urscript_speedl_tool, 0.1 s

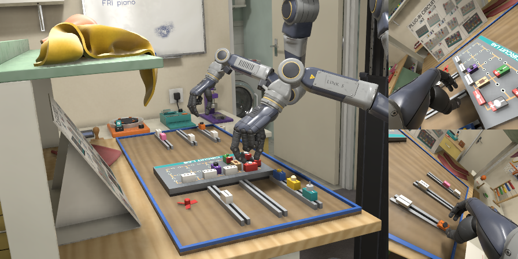R 9 335 1600, 0 100 0, -95 0 -31, 27, tips 15 26 125, 24 68 126, 6 67 125, -10 40 66, -22 39 59. L 123 335 1010, -1 100 0, 94 1 33, 25, tips 15 -27 124, 24 -67 125, 6 -67 125, -10 -41 62, -22 -40 56. Base. Camera 424, -2 24 97, 100 6 0

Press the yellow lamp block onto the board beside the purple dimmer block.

speedl(in_tool([-0.005, 0.002, 0.003, 0.00, 0.00, 0.00]), a=5) # right
rq_move(185) # right
set_thumb([0.000, 0.000, 0.000]) # right
set_index([0.000, 0.000, 0.000]) # right
set_middle([0.000, 0.000, 0.000]) # right
set_ring([0.000, 0.000, 0.000]) # right
set_little([0.000, 0.000, 0.000]) # right
speedl(in_tool([-0.200, 0.161, -0.007, 0.00, 0.00, 0.00]), a=5) # left
rq_move(189) # left
set_thumb([0.000, 0.000, 0.000]) # left
set_index([0.000, 0.000, 0.000]) # left
set_middle([0.000, 0.000, 0.000]) # left
set_ring([0.000, 0.000, 0.000]) # left
set_little([0.000, 0.000, 0.000]) # left
set_base([0.000, 0.000, 0.00])
